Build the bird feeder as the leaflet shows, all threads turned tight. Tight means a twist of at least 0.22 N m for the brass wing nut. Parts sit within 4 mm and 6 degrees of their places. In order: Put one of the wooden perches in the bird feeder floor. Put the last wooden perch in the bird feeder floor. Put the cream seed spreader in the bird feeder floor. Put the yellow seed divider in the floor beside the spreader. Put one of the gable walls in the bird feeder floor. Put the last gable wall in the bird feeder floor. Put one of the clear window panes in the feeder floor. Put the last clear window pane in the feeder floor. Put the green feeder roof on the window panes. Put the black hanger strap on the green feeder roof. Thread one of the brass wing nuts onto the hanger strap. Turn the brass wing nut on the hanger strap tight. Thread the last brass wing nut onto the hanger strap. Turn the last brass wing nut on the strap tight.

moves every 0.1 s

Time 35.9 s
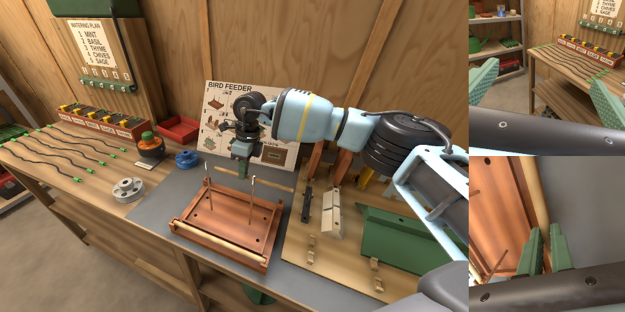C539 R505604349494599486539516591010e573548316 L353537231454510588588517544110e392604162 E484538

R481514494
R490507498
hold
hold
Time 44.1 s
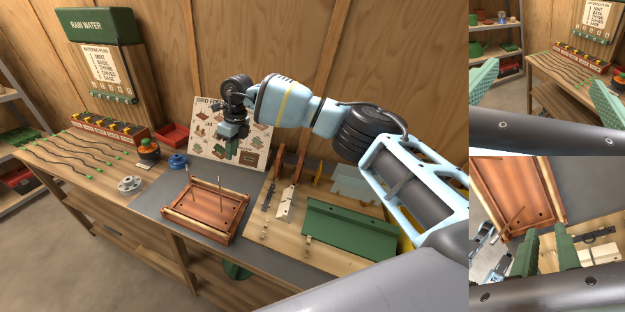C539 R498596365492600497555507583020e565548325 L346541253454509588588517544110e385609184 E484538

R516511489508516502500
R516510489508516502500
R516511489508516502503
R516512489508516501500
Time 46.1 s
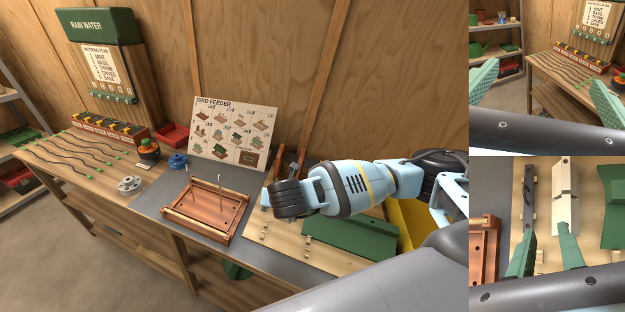C539 R537621339519578559597496475026e603565313 L346541253454509588588517544110e385609185 E484538

R516510489507514501500e500511498
R512507491505511501500e499507499
R508505494504507501500e498502501
R504503497502504500500e499500501
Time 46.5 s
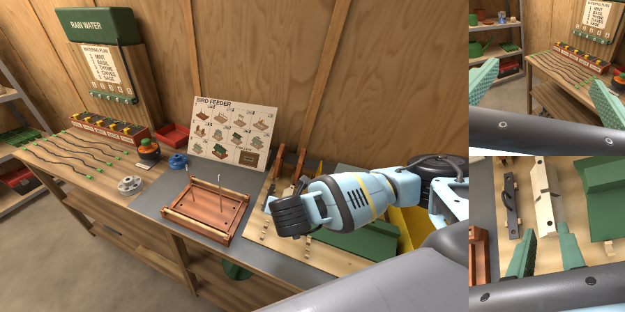C539 R542624335526574562592500461026e603567312 L346541253454510588588517544110e385609184 E484538

Re499500501
R500499500500500500500
hold
R500500501
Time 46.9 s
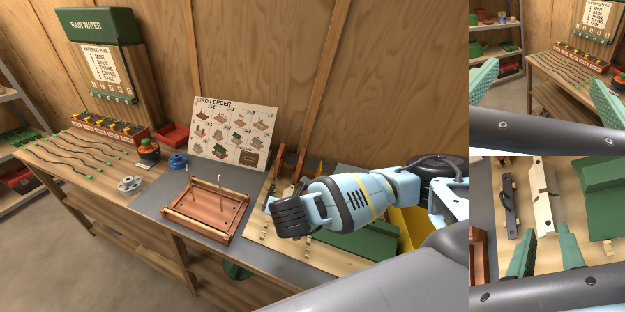C539 R542624335526574562592500461026e603568312 L346541253454509588588517544110e385609184 E484538

R501506504
R503514506500501500500
R505520508500501499500
R505523510
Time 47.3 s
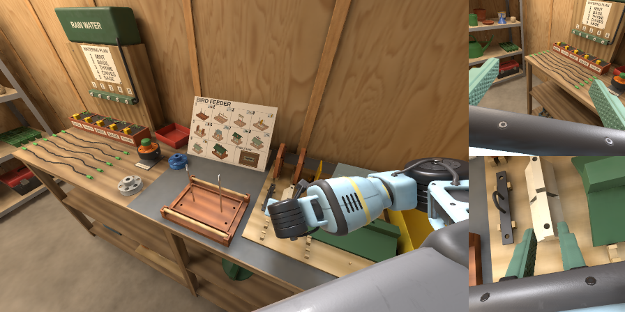C539 R544629338528574561592499460026e603570312 L346541253454509588588517544110e385609185 E484538

R504521510
R504518509
R503515507
R503513506
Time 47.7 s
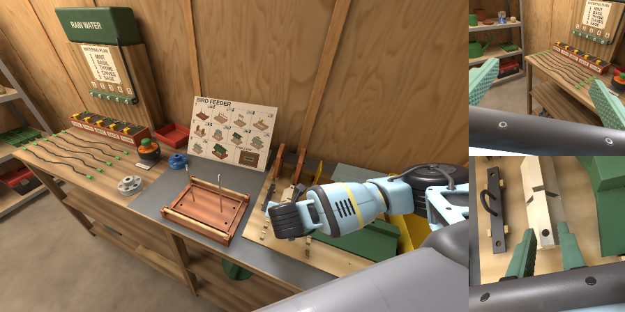C539 R545638342528574561592499460026e603572311 L346541253454509588588517544110e385609185 E484538

hold
R501502501
hold
R500500500500500500473
hold
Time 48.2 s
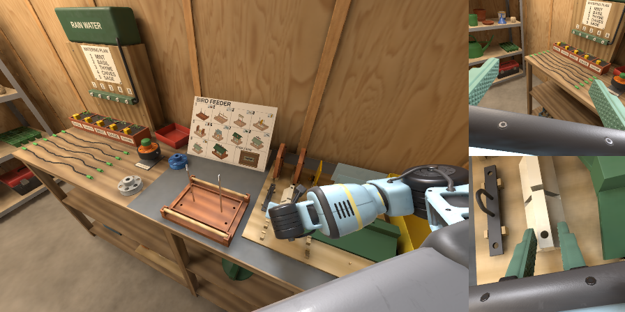C539 R546639343528574561592499460023e603573310 L346541253454509588588517544110e385609185 E484538

hold
hold
hold
hold
R500489500
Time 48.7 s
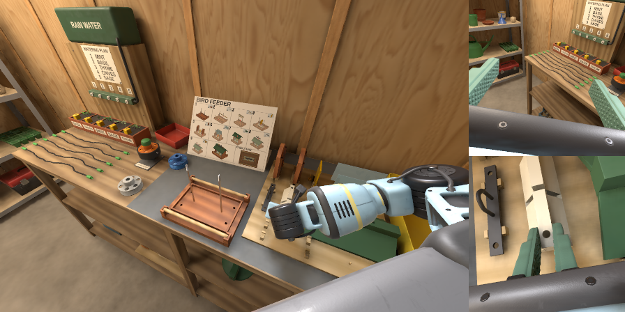C539 R546639342528574561592499460015e603573310 L346541253454509588588517544110e385609184 E484538

R499476500500499500500e503486502
R493464502500495500500e505479503
R487458504500489500500e506478502
R483454505500484500500e507476501
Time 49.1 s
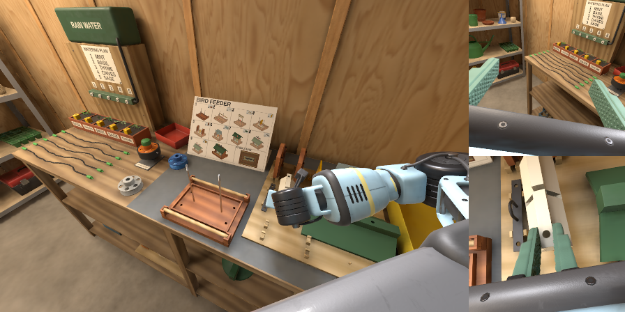C539 R542623344520574564596499471015e605565311 L346541253454509588588517544110e385609184 E484538

R481453505500482500500
R480452505500481500500
R480452505500481500500
R479453505501482500500
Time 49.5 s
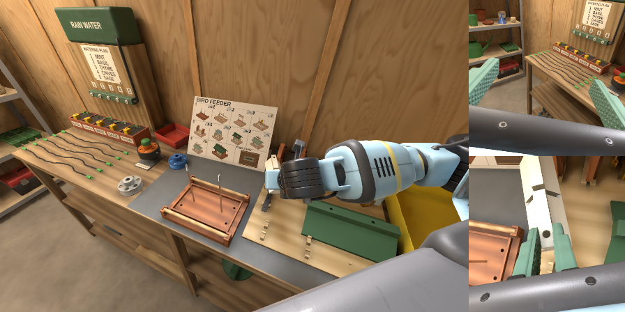C539 R533602346501575567600499499015e609555310 L346541253454509588588517544110e385609184 E484538

R479455504501482500500e504477498
R478460503500481500500e503478498
R477464501500481500500e501483498
R476470499500481500500e499487500
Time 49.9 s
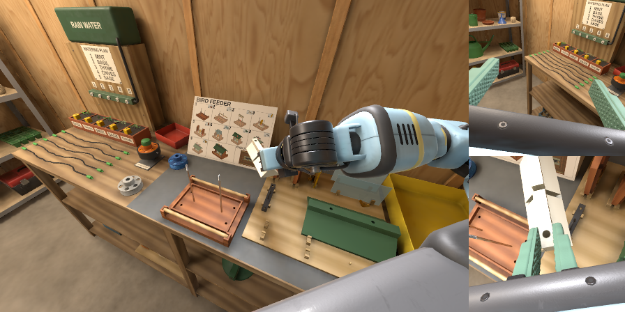C539 R525587347485575565597499523015e610546310 L346541253454509588588517544110e385609184 E484538

R474474497501481501500e497489501
R473482495500482500500e495493503
R472484494501482500500e493494504
R470491493500481501500e492496505
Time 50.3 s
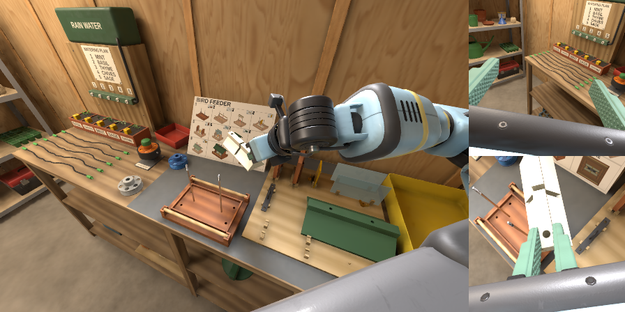C539 R513577345467574558587499550015e608542311 L346541253454509588588517544110e385609185 E484538

R470497491500481501500
R470497490501481500500
R469499489500481500500
R469503489500482500500
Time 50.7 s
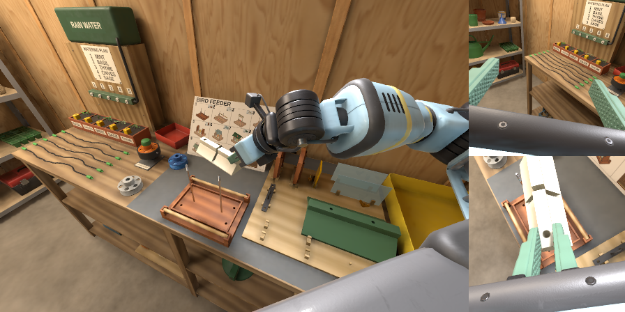C539 R499576340452575546569500573015e603542314 L346541253454509588588517544110e385609184 E484538

R469506489500482501500
R470513489500482501500
R473520490500484500500e485508508
R478520491500488500500e487507506
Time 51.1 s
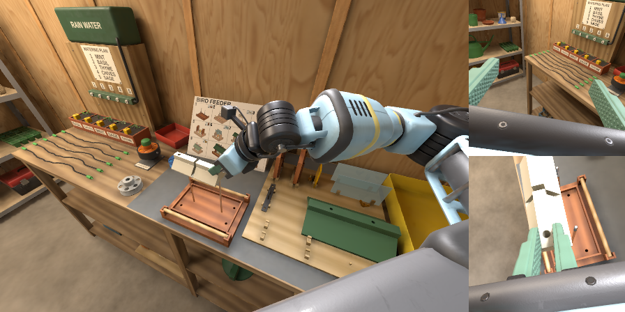C539 R485583335441575530545500589015e596545318 L346541253454509588588517544110e385609184 E484538

R485515494500492500500
R493508497500496500500
hold
hold
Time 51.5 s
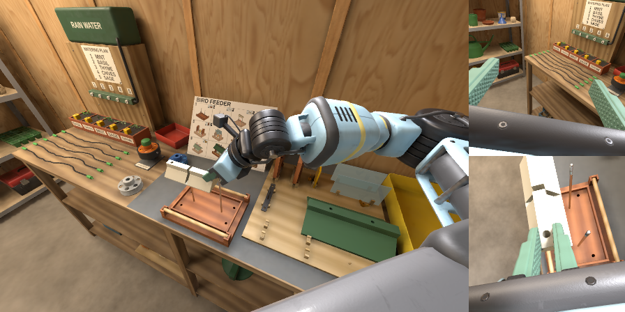C539 R482586334439575527541500591015e593548319 L346541253454509588588517544110e385609185 E484538

R500499500501500501500
R500500500
R500500500500500500500
hold
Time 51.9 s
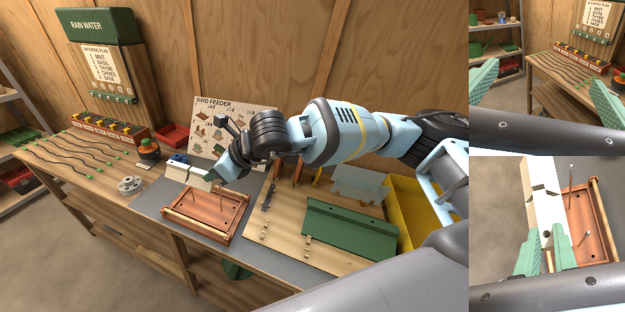C539 R482586334439574527540500591015e593548319 L346541253454509588588517544110e385609185 E484538

hold
R504500509
R507501518
R510502525
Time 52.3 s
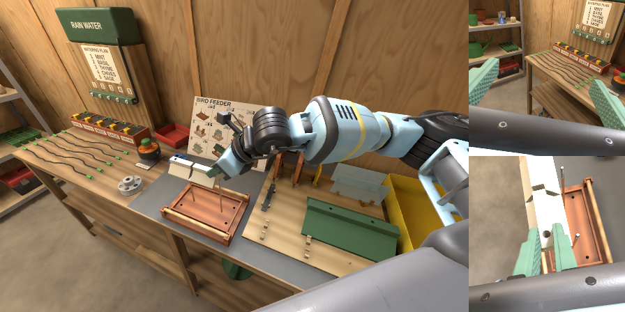C539 R484587339439574527540500592015e594548319 L346541253454509588588517544110e385609185 E484538

R511502527500501501500
R509505522
R505508513
R502506506
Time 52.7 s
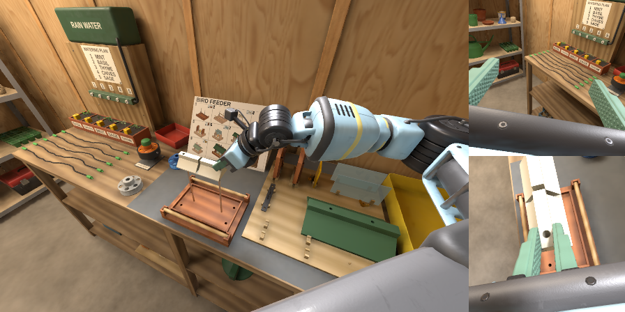C539 R487589347438574527541500591015e597550317 L346541253454509588588517544110e385609185 E484538

hold
hold
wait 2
R500502500
R500504500
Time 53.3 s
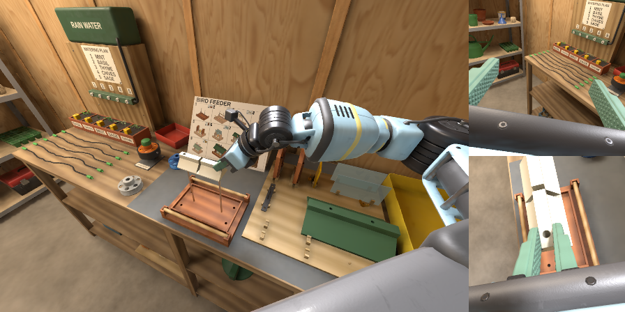C539 R487590347439574528541500591015e597550317 L346541253454509588588517544110e385609185 E484538

R500505500
R500505500
R500505500
R500504500
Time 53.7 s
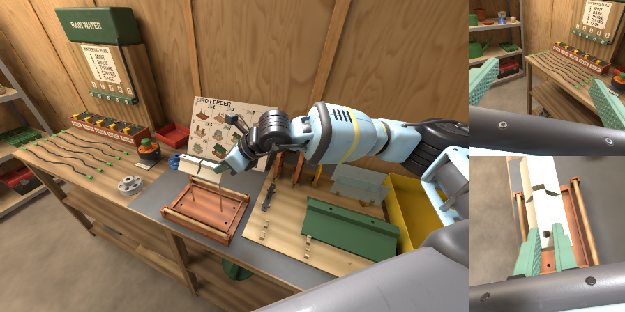C539 R487592347439574528541500591015e597552317 L346541253454509588588517544110e385609185 E484538

hold
hold
hold
R500510500e499501501
R500520500
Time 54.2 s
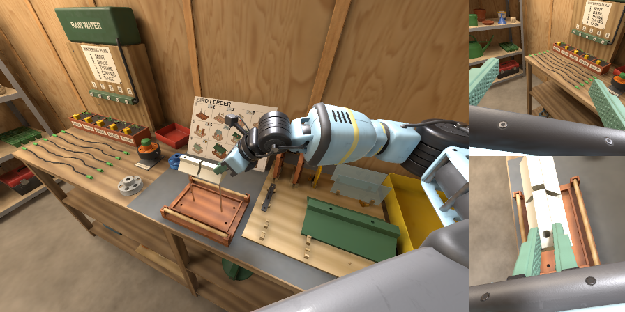C539 R487594347439574528541500591015e597552317 L346541253454509588588517544110e385609185 E484538

R500528500
R500530500
R500533500
R500534500
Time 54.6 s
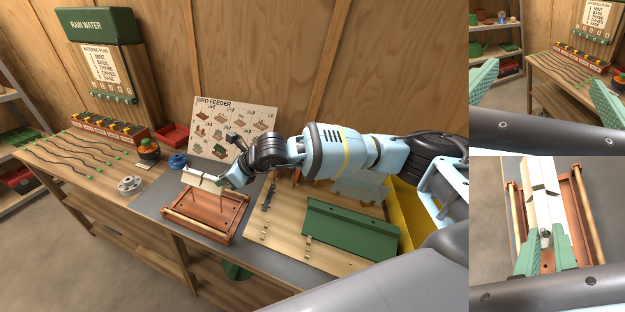C539 R488607347439574528541500591015e597558317 L346541253454509588588517544110e385609184 E484538

R500534500
R500533500e496513499
R500533500
R500533499
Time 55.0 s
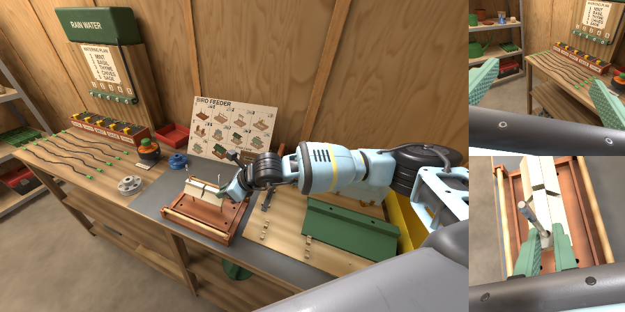C539 R487622347438574528541500591015e595565317 L346541253454509588588517544110e385609185 E484538

R500533500
R500530500
R501524500
R501517500
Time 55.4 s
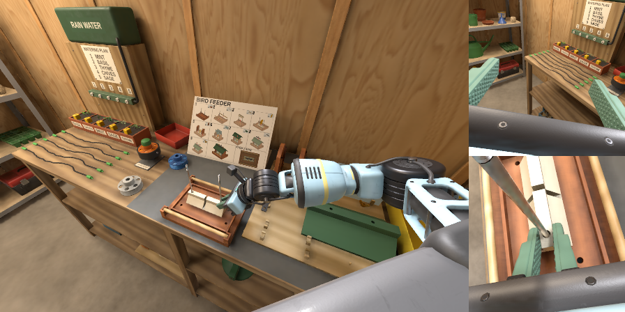C539 R488635347438574527541500591015e594573315 L346541253454509588588517544110e385609184 E484538

R500508500
hold
hold
R500500500500500500512
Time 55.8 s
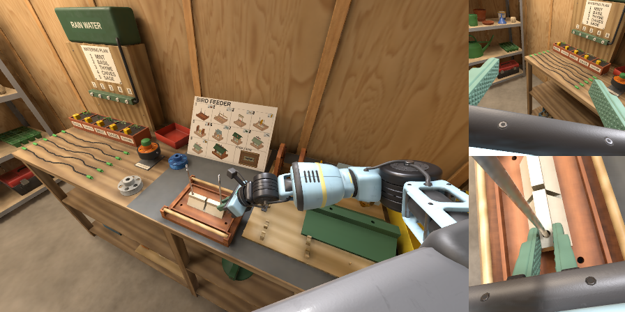C539 R487637347438574528541500591015e593574315 L346541253454509588588517544110e385609185 E484538

hold
hold
hold
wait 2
R505490498
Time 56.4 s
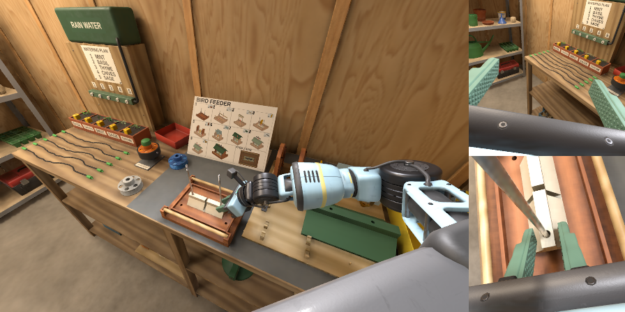C539 R487637347438574528541500591027e593574315 L346541253454509588588517544110e385609185 E484538

R511478496e513484499
R521469496499503500500
R530467498498507499500
R538472504498513499500
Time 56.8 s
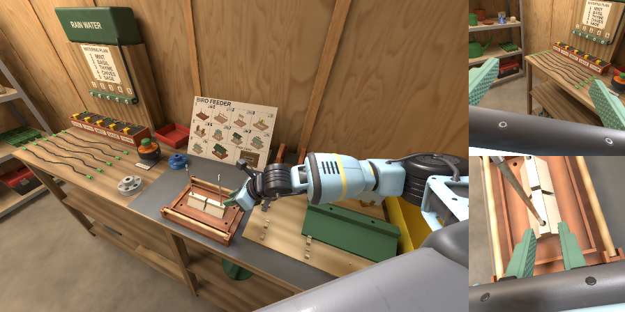C539 R496625346440575530546501589027e602567313 L346541253454509588588517544110e385609184 E484538

R543478509498517499500
R546483511497518499500e528487482
R545483512497519499500e526485482
R544485512497519499500
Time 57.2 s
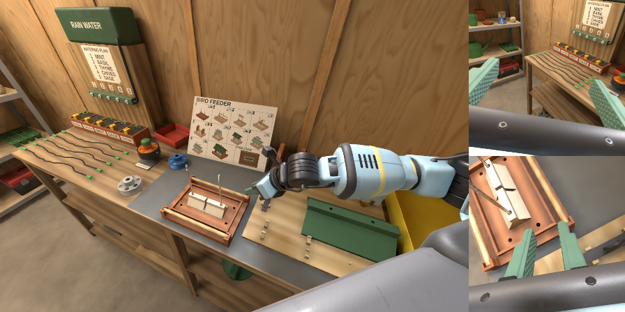C539 R515617350451577542568503573027e615561305 L346541253454509588588517544110e385609185 E484538

R543488512497519499500
R541491512496519499500
R540493513496519498500
R539494515497519498500
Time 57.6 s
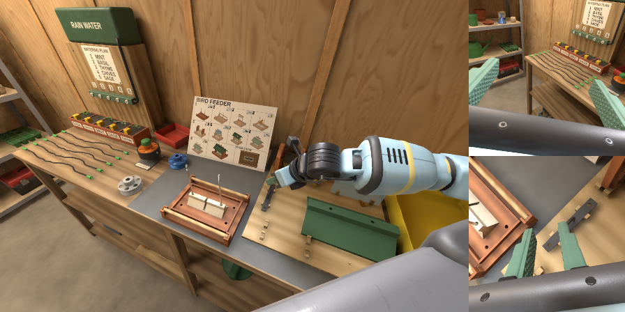C539 R534612356466580550586505551027e622558298 L346541253454509588588517544110e385609185 E484538

R539497515497519499500
R538498514497520499500
R537498513497519498500e506494494
R537498514497519498500e505494495
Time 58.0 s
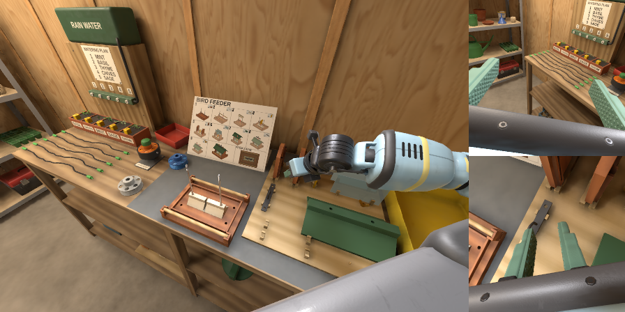C539 R550611362483583554597505523027e626556294 L346541253454509588588517544110e385609185 E484538

R537498514497519499500e503497496
R538498514498519499500e503497496
R538499514497519499500
R537500516497519499500
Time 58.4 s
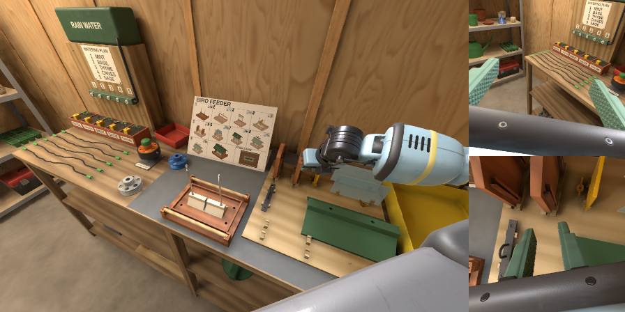C539 R567610368500585552600504494027e628555293 L346541253454509588588517544110e385609185 E484538

R535503518497519498497
R533506521497518498500
R530508523498517499500
R523507519498514499500
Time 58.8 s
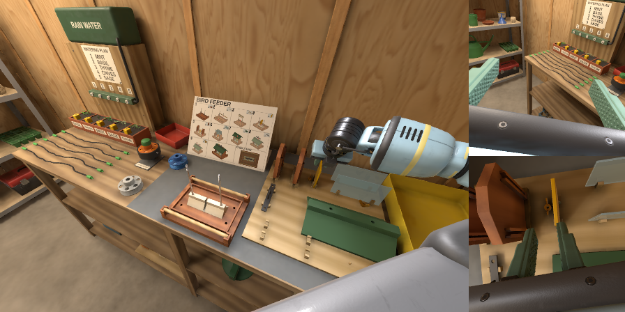C539 R582612377515587547594501467024e625556295 L346541253454509588588517544110e385609185 E484538

R516505513499509499500
R508502507
R502501502500501500500
hold
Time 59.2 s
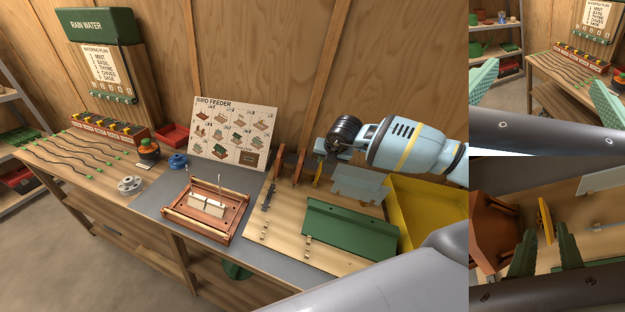C539 R586614381520588544591500459024e623557297 L346541253454509588588517544110e385609185 E484538

hold
R500509503
R501519506500500499500
R502524508
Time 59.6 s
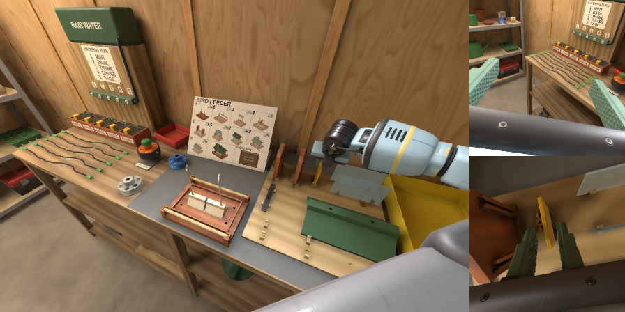C539 R586618382520588544591499459024e622558298 L346541253454509588588517544110e385609185 E484538

R503524509e494504506
R503522507
R503516505
R501509502
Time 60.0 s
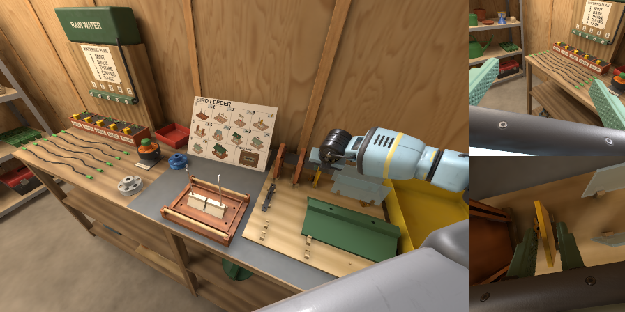C539 R587627385520587544591499459024e620560300 L346541253454509588588517544110e385609184 E484538

R500503501
hold
R500500500500500500475
hold
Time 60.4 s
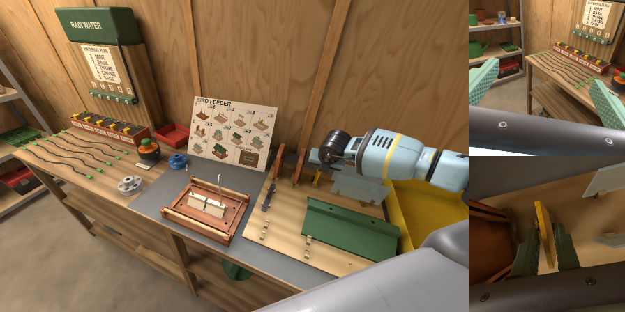C539 R587628385520587544591499459012e620560301 L346541253454509588588517544110e385609184 E484538

hold
hold
hold
hold
R501489500
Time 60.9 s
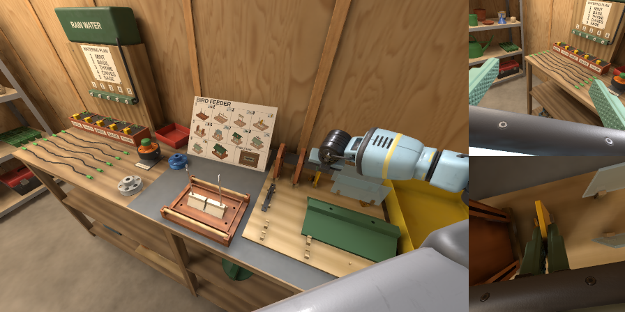C539 R587627385520587544591499459005e620560301 L346541253454509588588517544110e385609184 E484538

R499477499
R492468492
R482467484
R473470476
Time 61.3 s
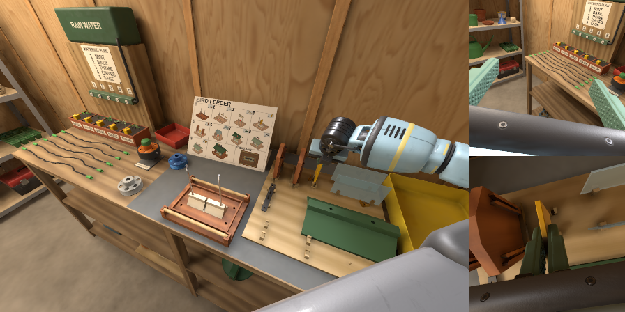C539 R582614381520587544591500459005e622557299 L346541253454509588588517544110e385609185 E484538

R466476470
R463479467
R462479466
R461480466e490493510
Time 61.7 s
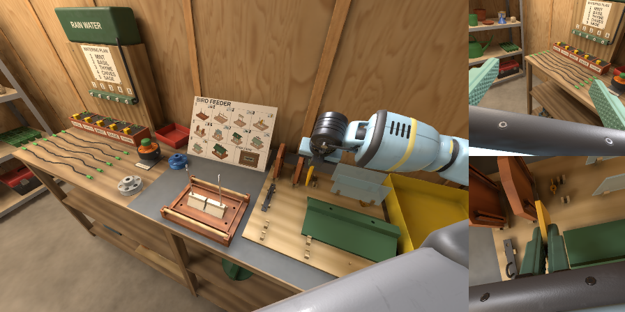C539 R566604366520587545591499459005e621555300 L346541253454509588588517544110e385609184 E484538

R459482467499500500500e486493514
R457485469e480495519
R455489470e474498522
R453491472e468499524
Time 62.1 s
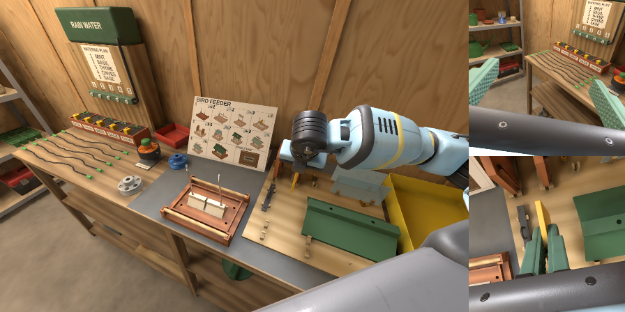C539 R548598353520587544591499459005e613553308 L346541253454509588588517544110e385609185 E484538

R451493474e463499525
R450499476e458495526
R449501478e454485524
R448503480e450476521
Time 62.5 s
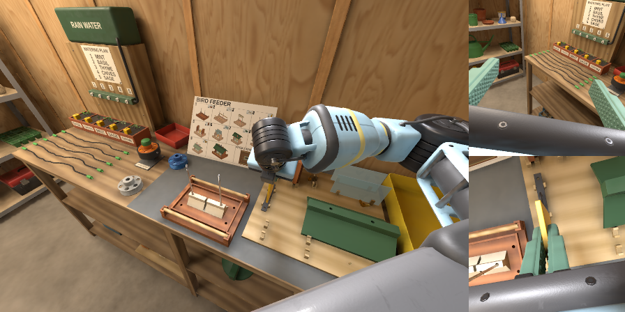C539 R526597342521587544591499459005e594550319 L346541253454509588588517544110e385609185 E484538

R448504482e448476517
R449507482e446480513
R449507483e446489510
R448506483500499501500e445491505
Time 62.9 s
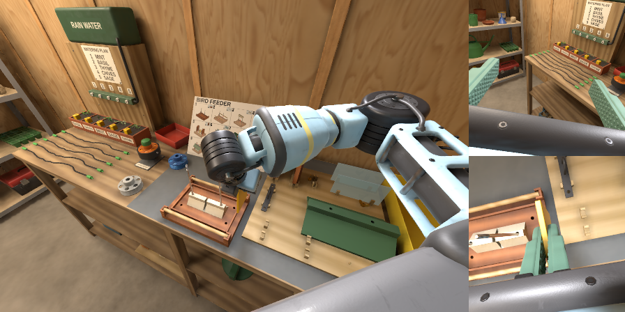C539 R503600334521587544591499459005e570541324 L346541253454510588588517544110e385609185 E484538

R448507483e445491501
R448507488e446496497
R450512496e451507495
R460516515e464512496
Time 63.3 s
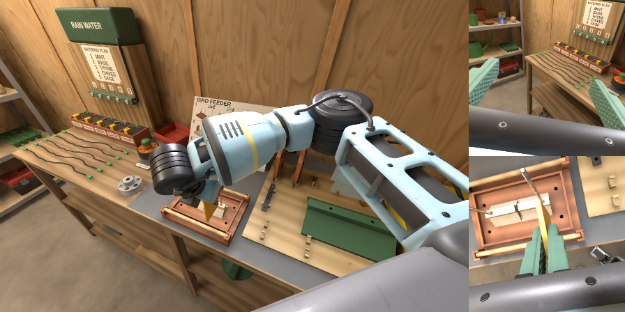C539 R481604331520587544592499460005e546541324 L346541253454509588588517544110e385609185 E484538

R472519534500500501500e478513497
R485520543
R493516544
R498513536
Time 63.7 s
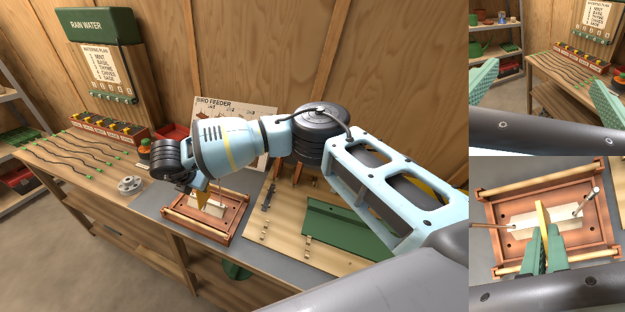C539 R475612348520588544591499459005e539546322 L346541253454509588588517544110e385609184 E484538

R499509526
R500504514
hold
hold
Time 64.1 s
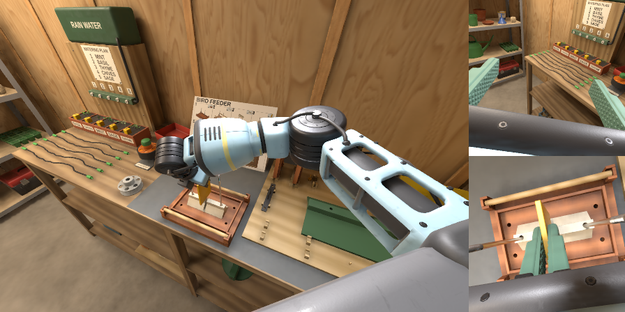C539 R475614353519588544592500460005e539548322 L346541253454509588588517544110e385609185 E484538

hold
hold
R501503500
R501505500500500499500
R501506500
